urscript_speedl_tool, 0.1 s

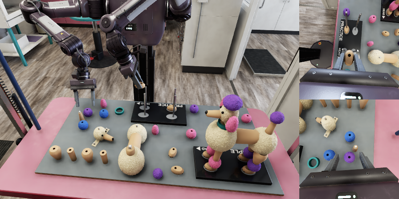R -310 615 715, 4 87 -50, -100 0 -8, 63. L -44 508 731, 41 91 -3, -9 0 -100, 29. Base. Camera 703, 0 63 77, 100 0 0

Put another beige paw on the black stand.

speedl(in_tool([0.000, 0.000, 0.000, 0.00, 0.00, 0.00]), a=5) # right
rq_move(109) # right
speedl(in_tool([0.028, -0.067, 0.031, 0.00, 0.00, 0.00]), a=5) # left
rq_move(220) # left
set_base([0.000, 0.000, 0.00])
